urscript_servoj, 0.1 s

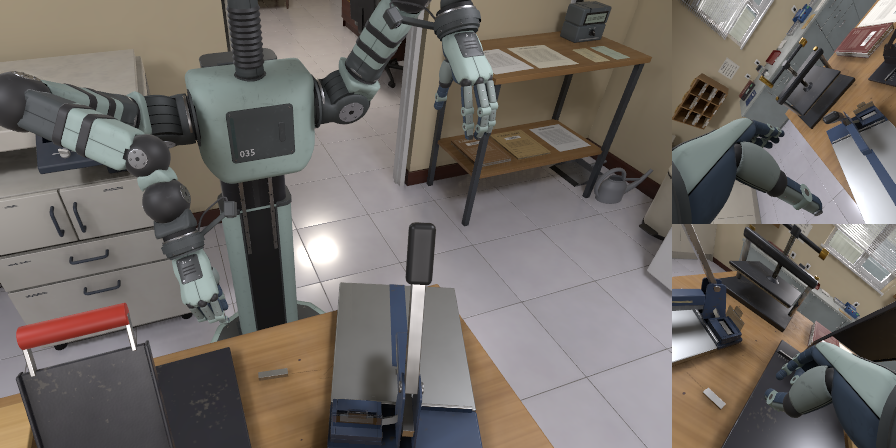R joints 135 42 51 116 48 8 -8, 525 -160 204, 3 26 -96, 100 -10 0, 8, tips 13 24 103, 13 53 104, 5 36 61, -9 34 55. L joints 160 22 50 69 77 -37 -49, 516 223 488, 0 0 -100, -100 0 0, 81, tips 13 10 103, 18 -89 104, 3 -89 105, -11 -90 102. Torso joints 782. Camera 1079 -165 812, -73 26 -63, 33 94 1
servoj([2.3538, 0.7334, 0.8889, 2.0321, 0.8359, 0.1333, -0.1396]) # right
rq_move(230) # right
set_thumb([0.013, 0.024, 0.103]) # right
set_index([0.013, 0.053, 0.104]) # right
set_middle([0.005, 0.036, 0.061]) # right
set_ring([-0.009, 0.034, 0.055]) # right
servoj([2.7884, 0.3822, 0.8695, 1.2065, 1.3358, -0.6527, -0.8583]) # left
rq_move(0) # left
set_thumb([0.013, 0.010, 0.103]) # left
set_index([0.018, -0.089, 0.104]) # left
set_middle([0.003, -0.089, 0.105]) # left
set_ring([-0.011, -0.090, 0.102]) # left
set_torso([0.782])

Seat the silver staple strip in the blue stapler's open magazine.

servoj([2.2100, 0.7500, 0.8433, 2.0637, 0.6992, 0.3022, -0.1449]) # right
rq_move(212) # right
set_thumb([0.012, 0.019, 0.104]) # right
set_index([0.012, 0.059, 0.105]) # right
set_middle([0.005, 0.036, 0.063]) # right
set_ring([-0.009, 0.033, 0.055]) # right
